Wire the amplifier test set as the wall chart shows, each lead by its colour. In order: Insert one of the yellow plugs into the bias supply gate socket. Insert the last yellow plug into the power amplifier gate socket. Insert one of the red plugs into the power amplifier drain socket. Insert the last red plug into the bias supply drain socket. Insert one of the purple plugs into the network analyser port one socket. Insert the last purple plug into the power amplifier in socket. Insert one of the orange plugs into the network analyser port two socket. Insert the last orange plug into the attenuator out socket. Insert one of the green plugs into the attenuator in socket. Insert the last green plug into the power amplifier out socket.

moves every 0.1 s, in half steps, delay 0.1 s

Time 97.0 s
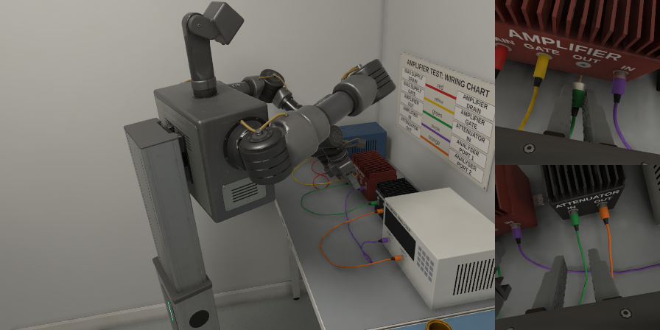C526 R577673540544590506513500401026e574573499 L584695580558581507511500401013e512600616

hold
L504500501
L509500503
L511500502500500498500
L510500500
L511500502
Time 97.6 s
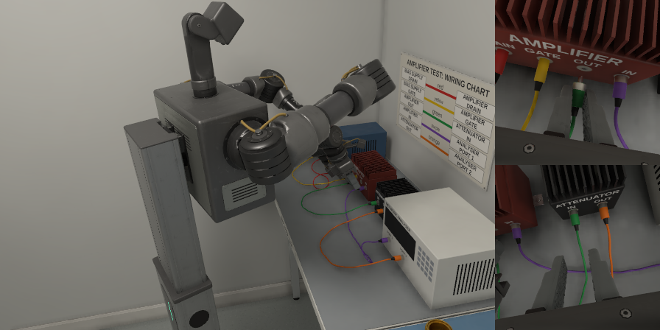C526 R577673540544590506513500401026e574573499 L585695580558581507512500401013e512600615

L511498502
L510500500
L510500500
L512500500
L513498504
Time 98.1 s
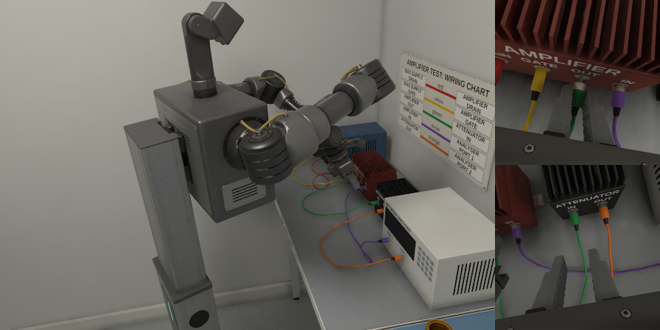C526 R577673540544590506512500401026e574573499 L587695580559581506511500401014e513601614

L515498506
L519498505
L521498506
L523498506
L523498506
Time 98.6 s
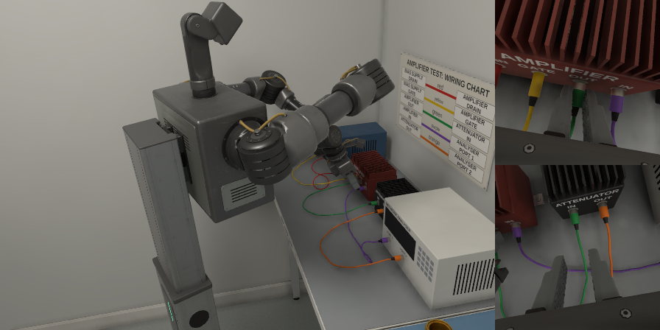C526 R576673540544590506513500401026e574573499 L589695580558582506511499401013e514601613

L526498508
L532498507
L536498508
L506504501500500500500
L505500503501498496500
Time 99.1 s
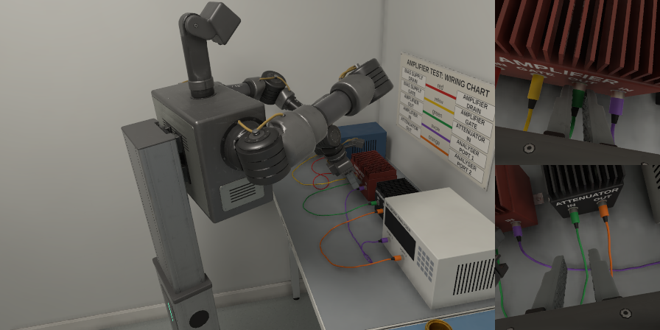C526 R576673540544589506513500401026e574573499 L590695580556582506511500401014e514601612

L505500503501500496500
hold
hold
R500500502
L505498503500498498500
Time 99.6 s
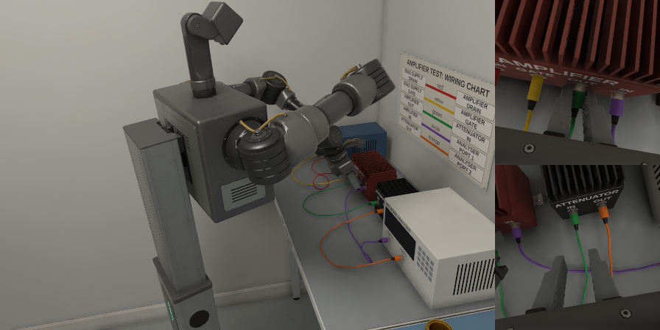C526 R576673540544590506512500401026e574573498 L590695580557582506511500401013e514601613

L501496504501498496500
L496496503
L494496503
hold
hold
